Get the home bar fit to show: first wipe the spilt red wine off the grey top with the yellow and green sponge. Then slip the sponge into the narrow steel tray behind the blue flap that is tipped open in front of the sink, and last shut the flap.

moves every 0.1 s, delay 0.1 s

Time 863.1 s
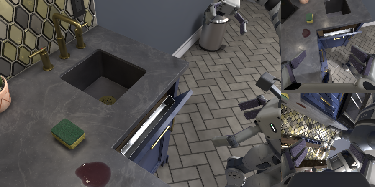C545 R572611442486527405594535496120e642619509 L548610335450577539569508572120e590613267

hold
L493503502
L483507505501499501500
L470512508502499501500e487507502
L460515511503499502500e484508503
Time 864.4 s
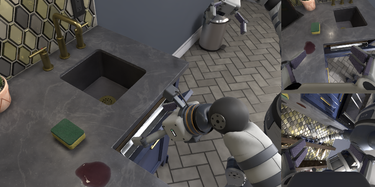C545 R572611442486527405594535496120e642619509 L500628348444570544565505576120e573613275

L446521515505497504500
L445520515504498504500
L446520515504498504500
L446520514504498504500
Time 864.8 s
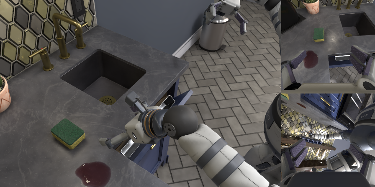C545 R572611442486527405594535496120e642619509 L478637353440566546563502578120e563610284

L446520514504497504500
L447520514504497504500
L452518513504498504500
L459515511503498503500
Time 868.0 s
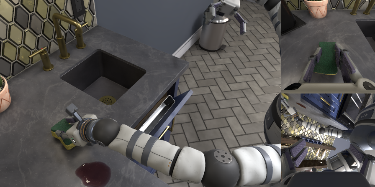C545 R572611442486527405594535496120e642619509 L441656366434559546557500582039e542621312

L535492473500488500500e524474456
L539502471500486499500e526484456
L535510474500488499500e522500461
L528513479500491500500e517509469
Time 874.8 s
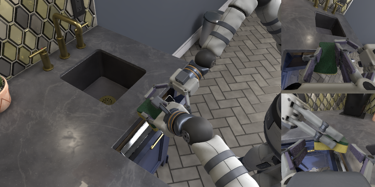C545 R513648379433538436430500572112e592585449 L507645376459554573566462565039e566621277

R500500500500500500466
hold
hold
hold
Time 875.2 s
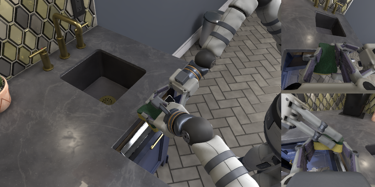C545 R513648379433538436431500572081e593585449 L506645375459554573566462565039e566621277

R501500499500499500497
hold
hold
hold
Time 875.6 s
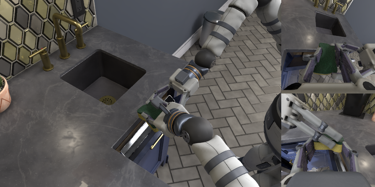C545 R513648379433538436430500572079e593585450 L506645375459554573566462565039e566621277

L500500501500500500540
L500500501500500500540
L500500501500500500540
L500500501500500500540
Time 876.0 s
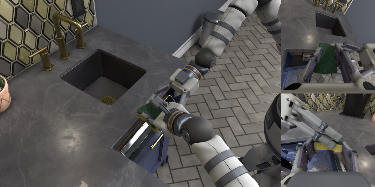C545 R513648379433538436430500572079e593585450 L506645375459555573566463565045e566621277

L500499501500500500535
hold
hold
hold
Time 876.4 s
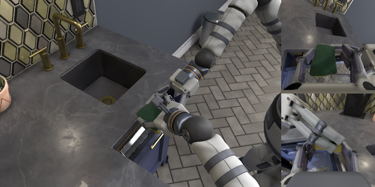C545 R513648379434538435430500572078e592585450 L506645376459555573566463565080e566621277

L503497496
L507491488
L512484477501500500503
L516478467
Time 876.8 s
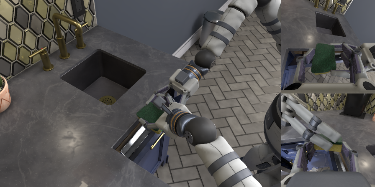C545 R513648379434538435430500571078e592585450 L509642371459554573566463565080e570623274

R501500501500502499500 L518477458500501500520
R503500504499505497500 L517478452
R506500508498509494500 L515482452499500500517
R508500511498512491500 L511487458
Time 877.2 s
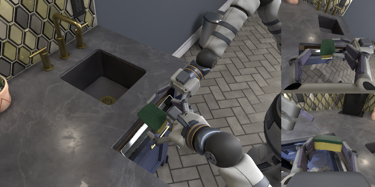C545 R514648380431539439435504576078e595582447 L516633353459554574567463565110e581632266

R510500514498514489500 L508491466499500499510
R512500515497515488500 L505494475
R512500515497516488500 L503497484
R511500515497516488500e520486487
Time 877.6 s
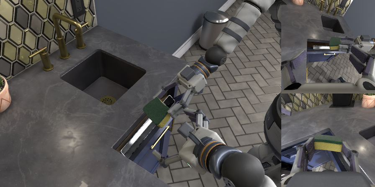C545 R519648386427549451453516587078e603575441 L519630342459554573566463565120e586636264

R511500515498516488500e514491500 L500500498
R510501513498514489500e509495511
R510502512497513489500e506498513 L500500501500500500500
R510503512497514489500e504499513 L500500500
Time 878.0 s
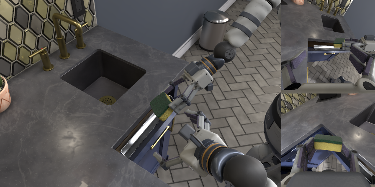C545 R523649392427558464474525593078e607573443 L519630342459555573566463565120e586637264

R511502513497515488500e504498511
R512504513497515488500e504498508
R511507513497516487500e501501508
R511509513497516487500e495506514
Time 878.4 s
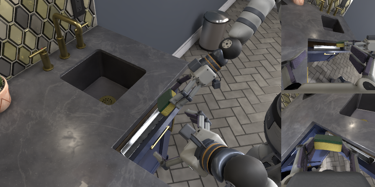C545 R527650397431569477499531595078e609572447 L519630342459555573566463565120e586636264

R511508512497516487500e490510520
R511508513497516487500e486513522
R510512513497516487500e483516521
R506520515498516489500e480518516
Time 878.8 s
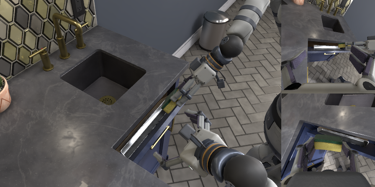C545 R532654402440579488525533591078e604577455 L519630342459554573566463565120e586636264

R502530516499515492500e477521511
R497535514501510496500e478519503
R493535509502504501500e482514496
R493526505502500503500
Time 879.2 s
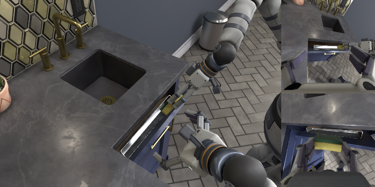C545 R531666407445583497540530586078e596584457 L519630342459554573566463565120e586636264

R495519504502500503500
R497510503
hold
hold
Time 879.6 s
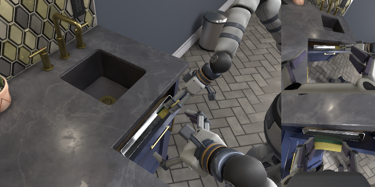C545 R529672408443582498540530587078e593586455 L519630342459555573566463565120e586636264

hold
R498505501501500501500
R496511502502500502500
R495518504503500504500
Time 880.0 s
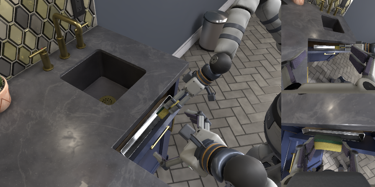C545 R529674409442581499539529587078e592587454 L519630342459555573566463565120e586636264

R494521505503500505500
R493525506503500505500
R491525506503500504500
R490525507502500503500
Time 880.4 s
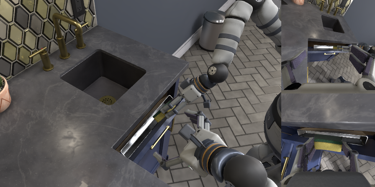C545 R526683411437577503538528588078e587592452 L519630342459555573566463565120e586636264

R489524508
R488524509
R487523509
R488520508
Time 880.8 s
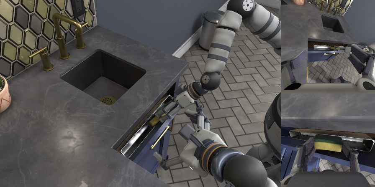C545 R521693414436576503537528589078e582600453 L519630342459555573566463565120e586636264

R490518508
R493514506
R494511505
hold
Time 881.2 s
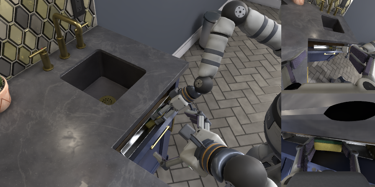C545 R517699417436576503537528589078e579605453 L519630342459555573566463565120e586636264

hold
hold
R499500500500500500530
hold
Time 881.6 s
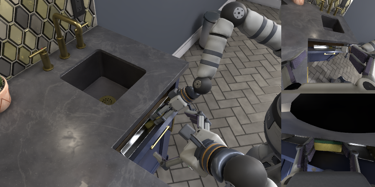C545 R517699417436576503537528589078e579606454 L519630342459555573566463565120e586636264

hold
hold
hold
R500500500
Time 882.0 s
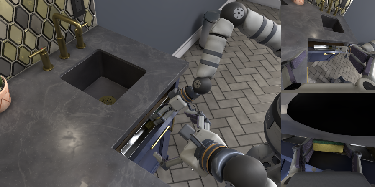C545 R517699417436576503537528589108e579606453 L519630342459555573566463565120e586636264

hold
hold
R501498499
R507489495
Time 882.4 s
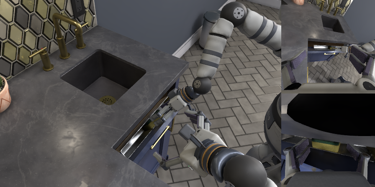C545 R517699417436576503537528589108e579606453 L519630342459555573566463565120e586636264

R513477491499500499500
R520465486498500497500
R524459483496500494500
R523461483495500492500e524467501
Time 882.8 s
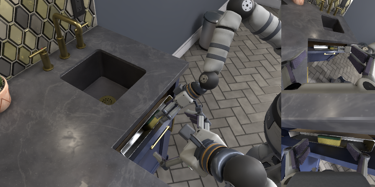C545 R524687412438579501538529588108e585594452 L519630342459554573566463565120e586636264

R518469487494500491500
R511482492
hold
hold
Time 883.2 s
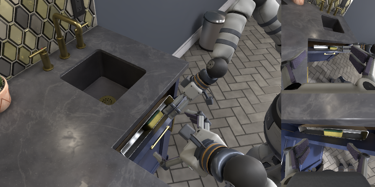C545 R529678408445583497540530586108e591588454 L519630342459554573566463565120e586637264

hold
hold
R508504497499500499460
R516510494499500499460
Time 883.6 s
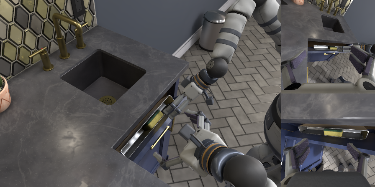C545 R530679408445583496540530586109e591588454 L519630342459555573566463565120e586637264

R526518492499500499460
R531524491
R530532492499500498500
R522537496499500498460
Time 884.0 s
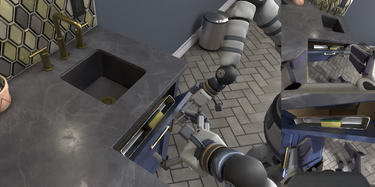C545 R541688405446584495541531586072e588591452 L519630342459555573566463565120e586637264

R506536504499500498460
R491529510500500499460
R483518513500500500460
R484507512501500500460
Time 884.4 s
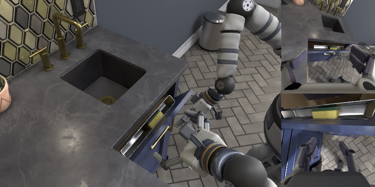C545 R540700407447585495541531586065e582600453 L519630342459555573566463565120e586637264

R486498511502500502460
R486493510503500505469
R482490514505501508500
R478489518507501510500
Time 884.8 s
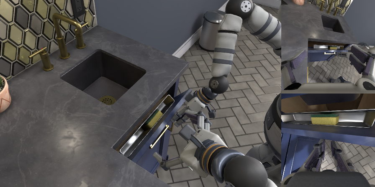C545 R534698411443582498539530587016e582599453 L519630342459554573566463565120e586637264

R475491519508501511500
R475493518508501511500
R478496516507501510500
R482498514506500508500
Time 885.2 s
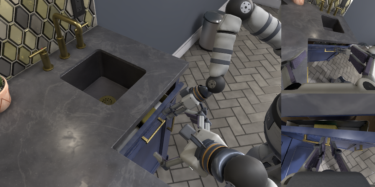C545 R526695418432573506535526590016e581600452 L519630342459555573566463565120e586637264

R486499511504500506500
R489500509503500504500
R492500506
R495500503501501501500
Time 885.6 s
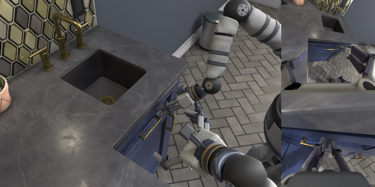C545 R521695421427568509534524591016e580602452 L519630342459555573566463565120e586637264

R497500502
hold
R498500501
hold
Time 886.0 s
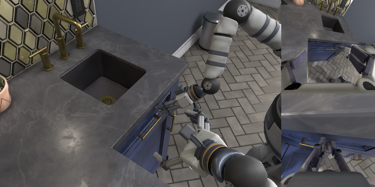C545 R520695421427568509534524591016e580602452 L519630342459554573566463565120e586637264

hold
R504496500500500500523
R511490499500500500540
R519484497500500500540e509486505
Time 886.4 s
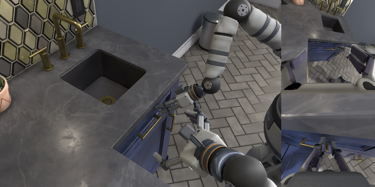C545 R522693421427568509534524591016e581600452 L519630342459555573566463565120e586637264

R524480495500500500540e511483504
R523480495500500500540e513482502 Le501497499
R520483496500500500540e512482499
R516490497500500499540
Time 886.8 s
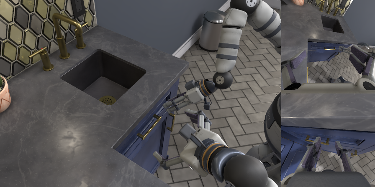C545 R531686420427568509534525591056e586594454 L519630342459555573566463565120e586636264

R510491498500500500540
R506495499500500500540
R502498500500500500540
R500500500500500500540
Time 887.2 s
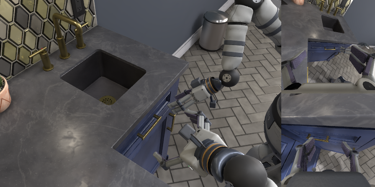C545 R534683419427567509534525591096e588591454 L519630342459555573566463565120e586636264

hold
hold
hold
hold
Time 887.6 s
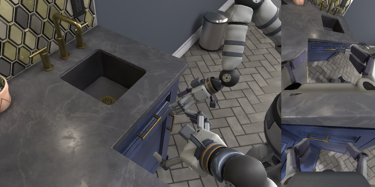C545 R534683419427567509534525591120e588591454 L519630342459555573566463565120e586636264

hold
hold
hold
hold
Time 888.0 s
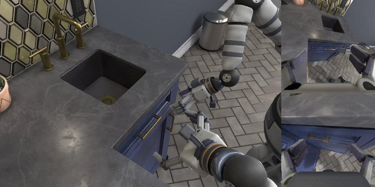C545 R534684419427567509534525591120e588591454 L519630342459555573566463565120e586636264

hold
hold
hold
hold
